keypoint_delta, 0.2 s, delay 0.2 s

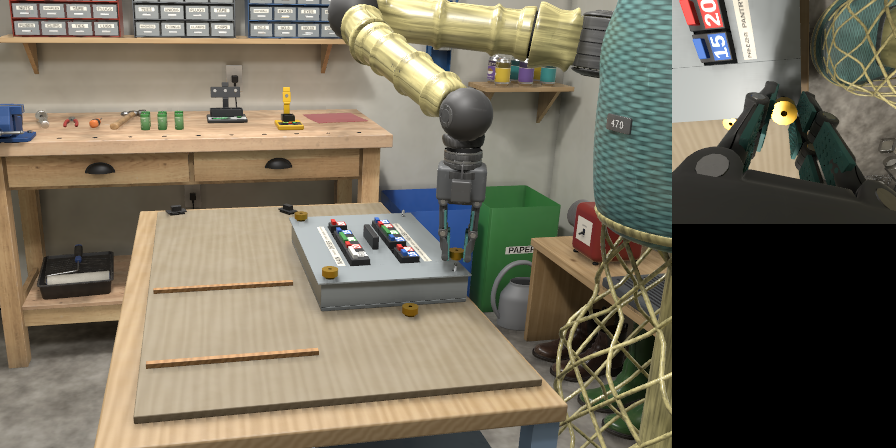R 218 418 1178, 0 100 0, 98 0 -17, 24. Base. Camera 528, 1 31 95, 100 -2 0

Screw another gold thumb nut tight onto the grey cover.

R500514500509501498491501501 B500500500
